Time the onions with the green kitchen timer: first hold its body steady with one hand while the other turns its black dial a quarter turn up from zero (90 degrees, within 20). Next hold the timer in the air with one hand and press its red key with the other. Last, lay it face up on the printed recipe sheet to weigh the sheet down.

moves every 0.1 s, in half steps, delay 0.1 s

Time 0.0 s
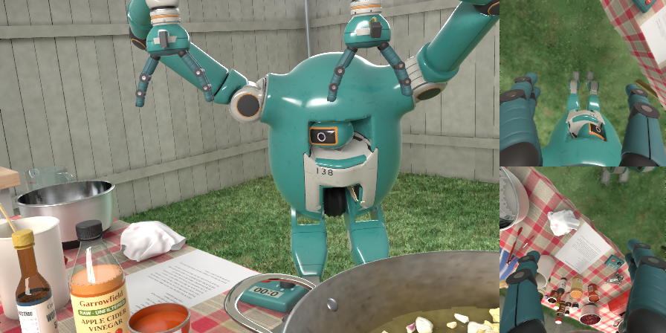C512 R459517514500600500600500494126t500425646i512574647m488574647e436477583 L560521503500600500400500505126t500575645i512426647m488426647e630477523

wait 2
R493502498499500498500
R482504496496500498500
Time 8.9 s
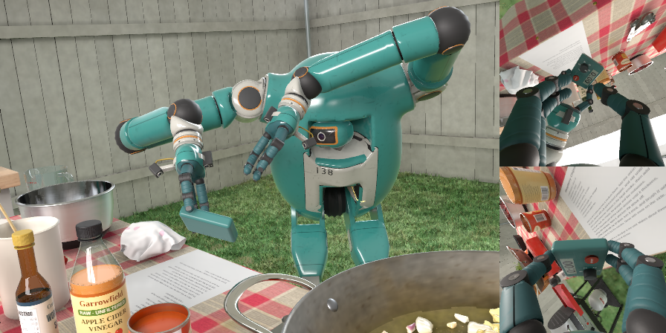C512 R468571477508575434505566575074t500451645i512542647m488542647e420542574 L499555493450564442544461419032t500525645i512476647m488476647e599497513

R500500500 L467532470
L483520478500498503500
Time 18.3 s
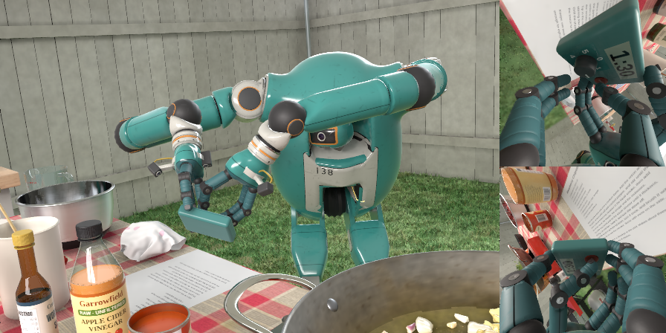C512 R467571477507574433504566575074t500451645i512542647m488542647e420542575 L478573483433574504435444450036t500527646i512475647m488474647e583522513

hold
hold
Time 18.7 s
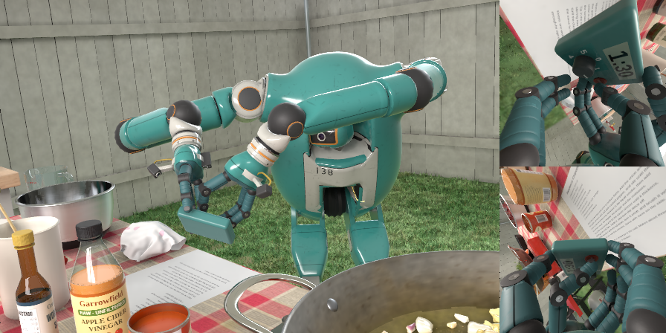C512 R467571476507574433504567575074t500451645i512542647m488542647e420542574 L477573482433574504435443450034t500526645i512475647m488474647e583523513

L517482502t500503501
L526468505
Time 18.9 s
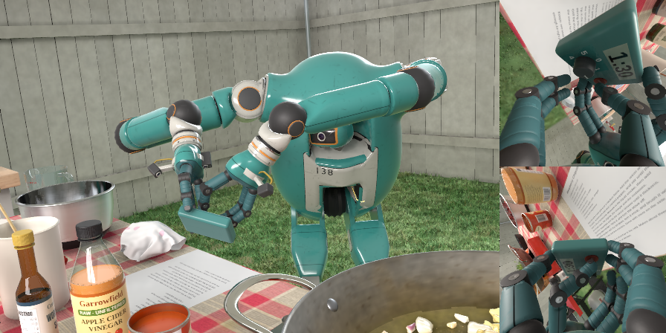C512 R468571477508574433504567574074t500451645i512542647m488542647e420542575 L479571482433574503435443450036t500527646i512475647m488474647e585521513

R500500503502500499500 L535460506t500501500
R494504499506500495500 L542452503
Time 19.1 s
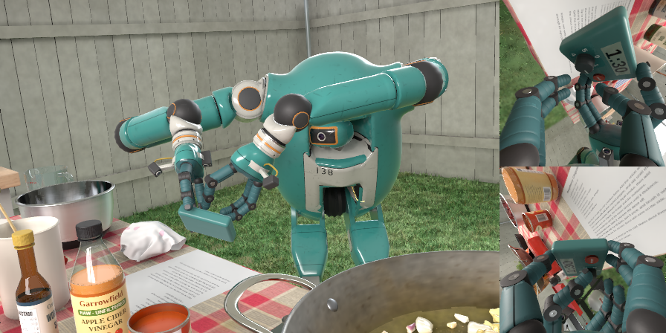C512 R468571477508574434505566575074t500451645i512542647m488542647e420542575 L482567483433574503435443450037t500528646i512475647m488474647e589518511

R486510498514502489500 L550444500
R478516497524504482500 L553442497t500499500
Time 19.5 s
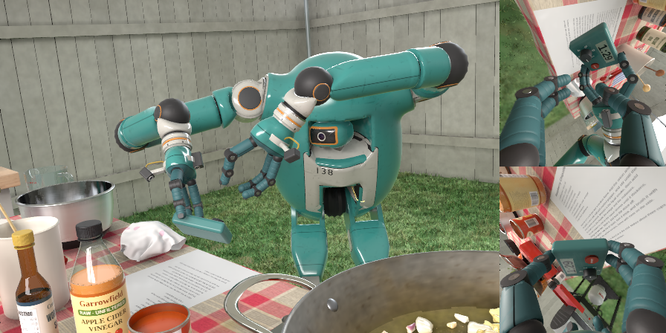C512 R463574477515583446514552584074t500451645i512542647m488542647e420542572 L493555483433574503435443450036t500527646i512475647m488474647e601510509

R470522497532506476500 L539458498
R469524496532506476500 L529468498
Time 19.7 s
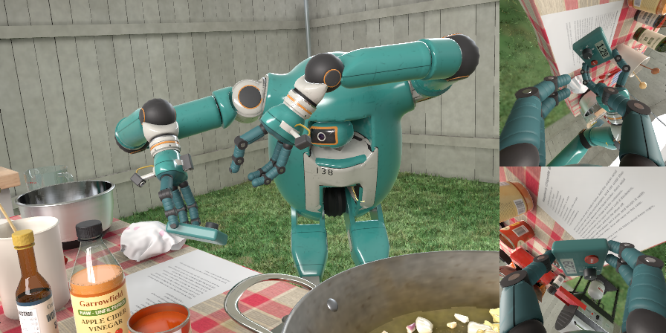C512 R460577477522587456520540590074t500451645i512542647m488542647e421542570 L498550483433574503435443450036t500527646i512475647m488474647e606507509

R469524496533506477500 L522478499
R471530495535506476500 L512490499
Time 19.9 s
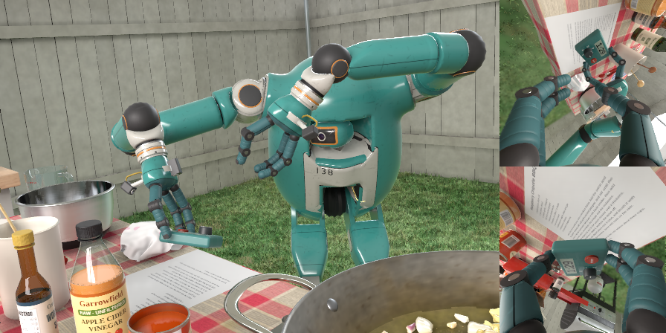C512 R457580476529590467525526593074t500451645i512542647m488542647e423544566 L500548483433574503435443450036t500527646i512475647m488474647e608506509

R472534496533506477500
R475544497527506482500 L500500500
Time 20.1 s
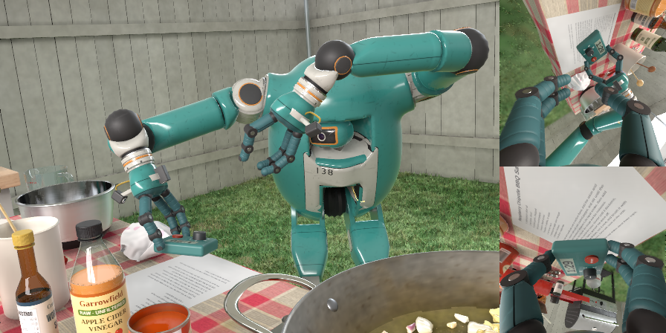C512 R454584476537590478529511595074t500451645i512542647m488542647e425545562 L501547482433574503435443450036t500527646i512475647m488474647e609506509

R480550497519504486500
R492548499511502492500
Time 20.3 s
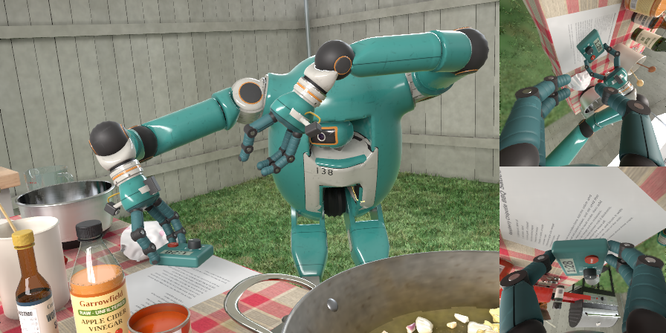C512 R452588476540590483531504595074t500451645i512542647m488542647e426546560 L501547483433574503435444450036t500527646i512475647m488474647e608506509

R497542500
R497530500
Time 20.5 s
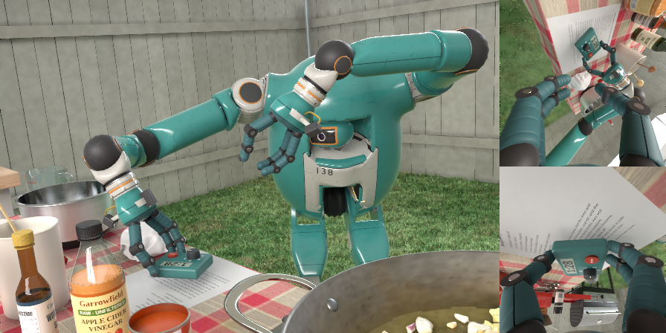C512 R452594476542589486531500595074t500451645i512542647m488542647e428550558 L501547483433574503435444450036t500527646i512475647m488474647e609506509

R498518501
R500508500
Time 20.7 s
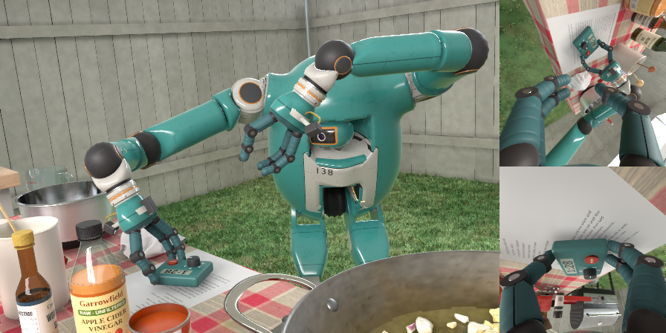C512 R451596476542590486531500595074t500451645i512542647m488542647e428550558 L501547483433574503435444450036t500527646i512475647m488474647e609506509

hold
hold
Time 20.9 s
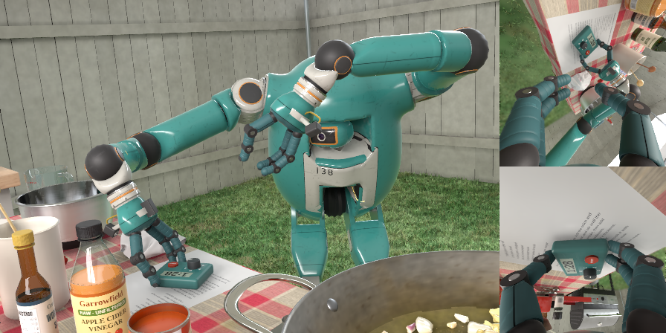C512 R451597476542590486531500595074t500451645i512542647m488542647e428551559 L501547483433574503435444450036t500527646i512475647m488474647e608506509

hold
R500502500
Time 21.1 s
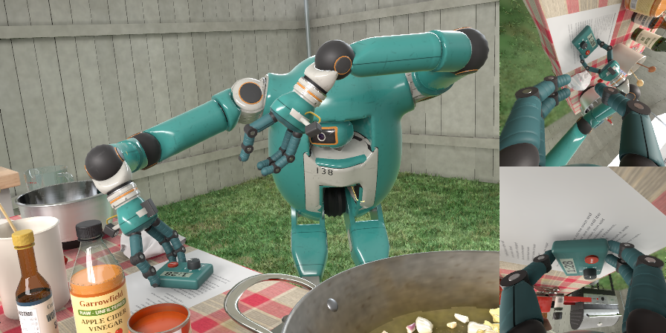C512 R451597476542590486531500595074t500451645i512542647m488542647e428551559 L501547483433574503435444450036t500527646i512475647m488474647e608506509

R500506500
R500510500
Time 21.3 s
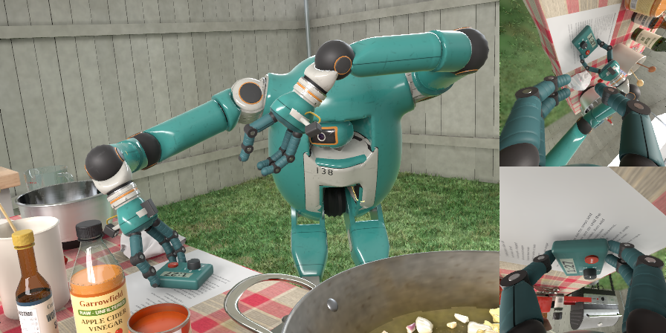C512 R451597476542590486531501595074t500451645i512542647m488542647e428551559 L501547483433574503435444450036t500527646i512475647m488474647e608506509

R500510500
R500500500
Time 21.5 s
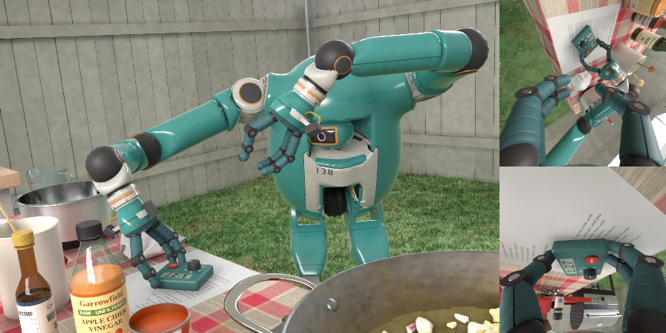C512 R451597476542590486531501595074t500451645i512542647m488542647e429551559 L501547483433574503435443450036t500527646i512475647m488474647e608506509

hold
hold
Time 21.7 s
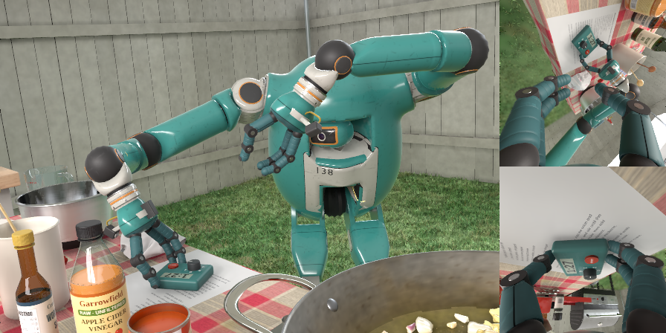C512 R451597476542590486531500595074t500451645i512542647m488542647e429551558 L501547483433574503435444450036t500527646i512475647m488474647e608506509

hold
hold
hold
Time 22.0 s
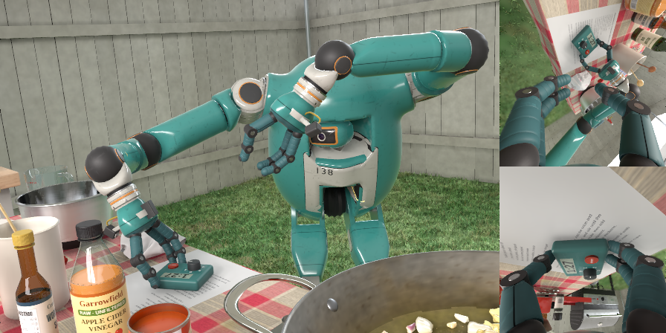C512 R452597476542590486531500595074t500451645i512542647m488542647e429551559 L501547483433574503435444450036t500527646i512475647m488474647e608506509

Rt500516500i500487499m500487499
Rt500501500i500499500m500499500
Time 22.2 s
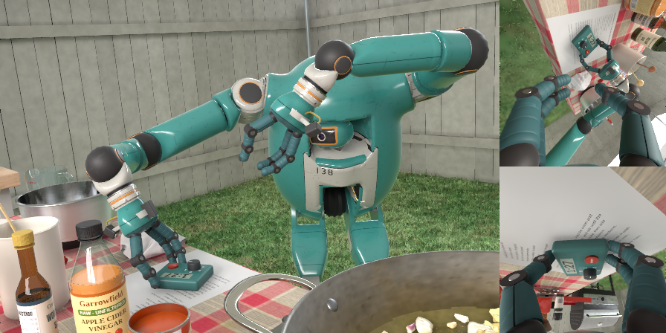C512 R451597476542590486531500595074t500451645i512542647m488542647e429551559 L501547483433574503435444450036t500527646i512475647m488474647e608506509

Rt500499500i500501500m500501500
Rt500498500i500503500m500503500
Rt500497500i500504500m500504500
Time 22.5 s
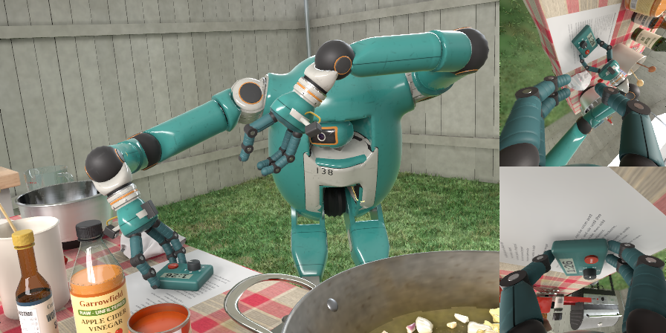C512 R451597476542590486531500595077t500449645i512543647m488543647e429551559 L501547483433574503435444450036t500527646i512475647m488474647e608506509

Rt500494500i500509500m500509500
Rt500486500i500517500m500515500
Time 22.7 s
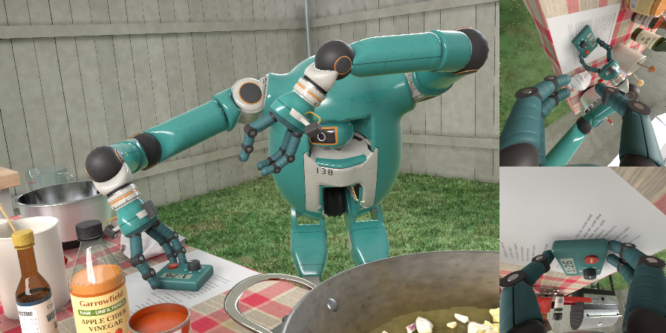C512 R451597476542590486531500595080t500448645i512545647m488545647e429551559 L501547483433574503435444450036t500527646i512475647m488474647e608506509

Rt500491500i500516500
Rt500495500i500514499
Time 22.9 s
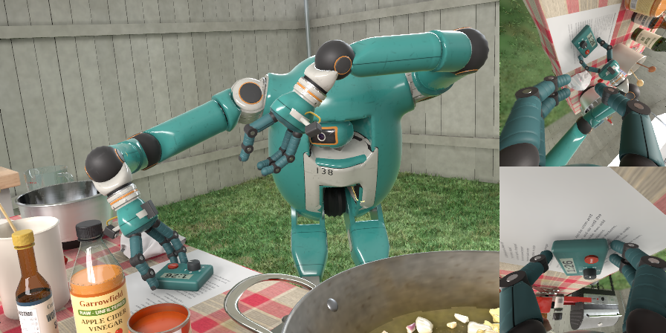C512 R451597476542590486531500595091t500443645i512551647m488552647e428551559 L501547483433574503435443450036t500527646i512475647m488474647e608506509

Rt500501500i500504499
Ri500499500
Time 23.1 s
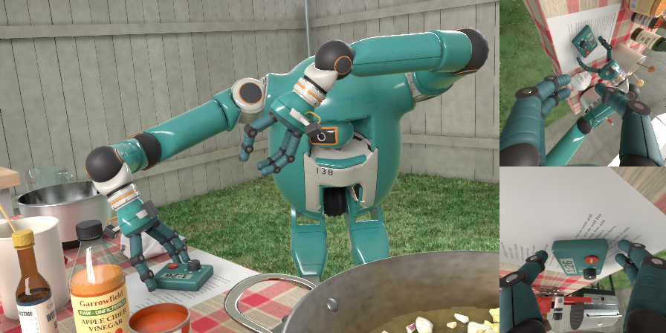C512 R451597476542590486531500595105t500438645i512561647m488559647e428551559 L501547483433574503435444450036t500527646i512475647m488474647e608506509

hold
R500494500
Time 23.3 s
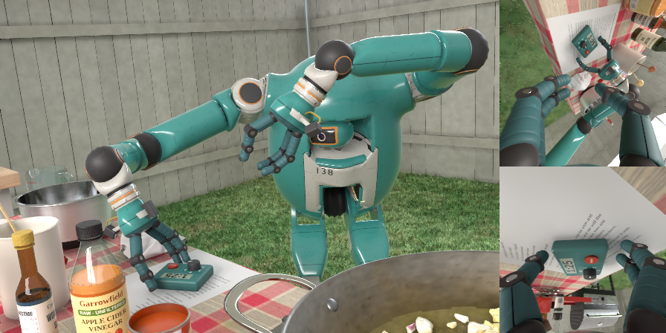C512 R451597476542590486531501595105t500439646i512562646m488560647e428551559 L501547483433574503435444450036t500527646i512475647m488474647e609506509

R500480500
R501460502i500499500
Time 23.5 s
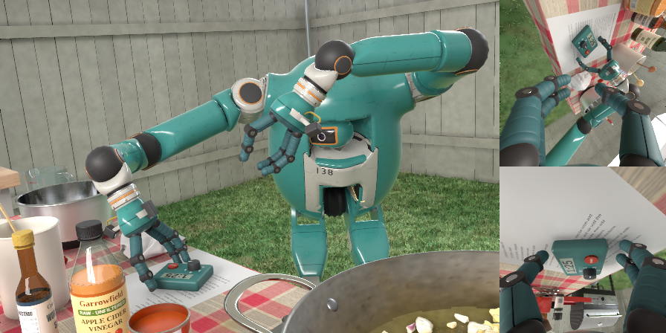C512 R451597476542590486531500595104t500439645i512561647m488560647e428551559 L501547483433574503435444450036t500527646i512475647m488474647e608506509

R502440503
R509424508
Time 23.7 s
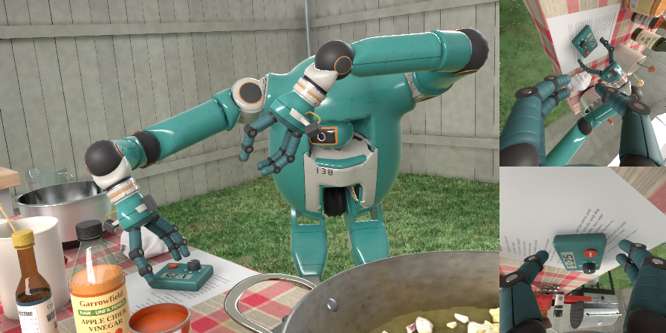C512 R452591476542590486531501595104t500439645i512561647m488560647e427547559 L501547483433574503435444450036t500527646i512475647m488474647e608506509

R519416518
R525418526
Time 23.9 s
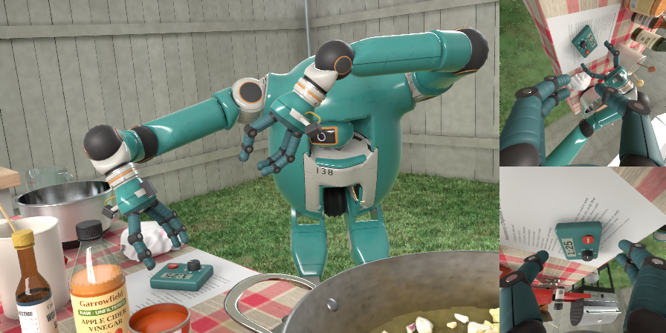C512 R453582477542590485532501595104t500439645i512560647m488560647e426543559 L501547483433574503435444450036t500527646i512475647m488474647e608506509

R528432527
R522454519
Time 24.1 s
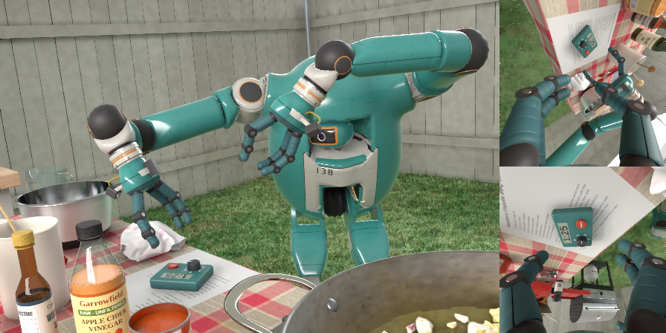C512 R455576480542590485532501595104t500439645i512560647m488560647e425541560 L501547483433574503435443450036t500527646i512475647m488474647e609506509

R509480508
R501496502
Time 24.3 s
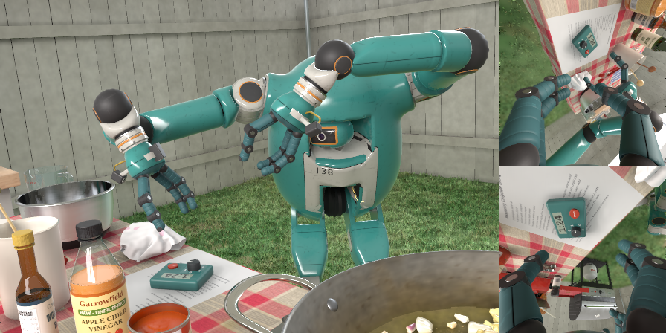C512 R458570482542590485532501595104t500439645i512560647m488560647e424539561 L501547483433574503435443450036t500527646i512475647m488474647e608506509

hold
hold
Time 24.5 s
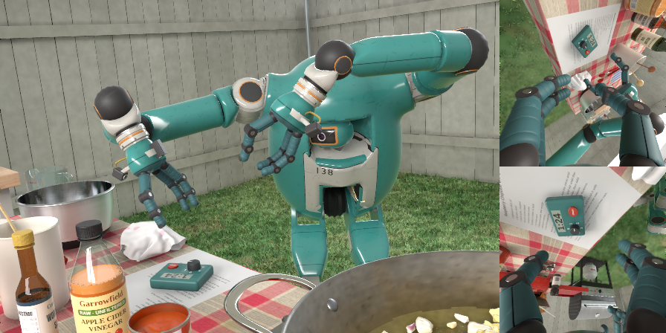C512 R458570482542590485532501595104t500439645i512560647m488560647e424539561 L501547483433574503435444450036t500527646i512475647m488474647e608506509

hold
hold
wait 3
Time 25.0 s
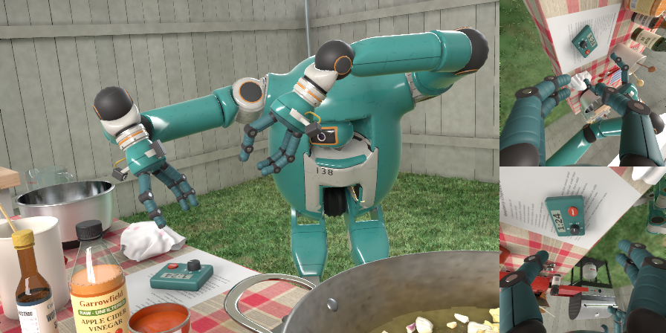C512 R458570482542589485532501595104t500439645i512560647m488560647e424539561 L501547483433574503435444450036t500527646i512475647m488474647e608506509

hold
hold
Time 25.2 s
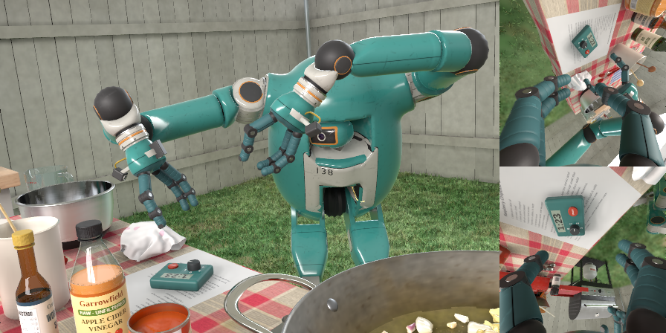C512 R458570482542589485532501595104t500439645i512560647m488560647e424539561 L501547483433574503435444450036t500527646i512475647m488474647e608506509

hold
hold
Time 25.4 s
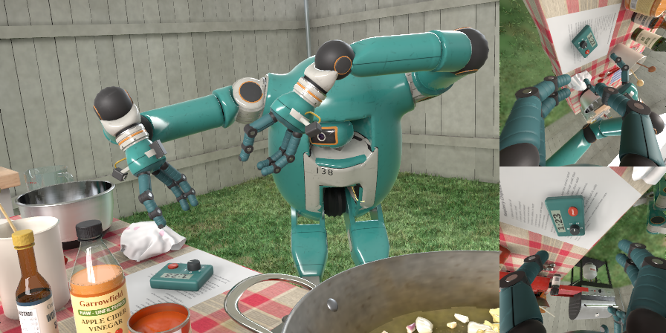C512 R458570482542589485532501595104t500439645i512560647m488560647e424539561 L501547483433574503435444450036t500527646i512475647m488474647e608506509

hold
hold
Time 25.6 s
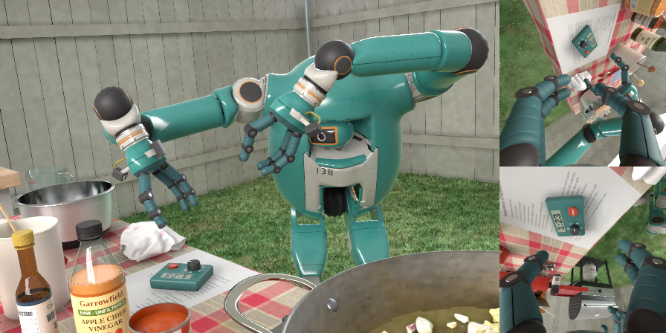C512 R458570482542589485532500595104t500439645i512560647m488560647e424539561 L501547483433574503435444450036t500527646i512475647m488474647e608506509

hold
hold
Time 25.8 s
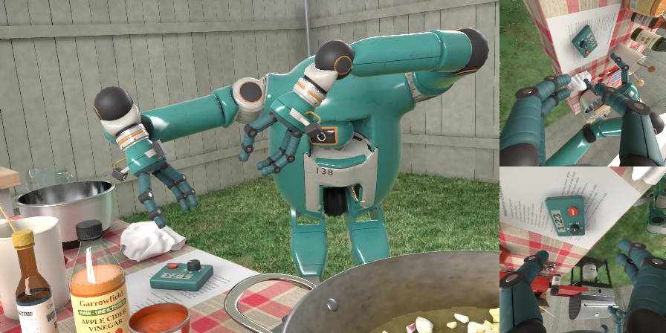C512 R458570482542589485532500595104t500439645i512560647m488560647e424539561 L501547483433574503435444450036t500527646i512475647m488474647e608506509

done
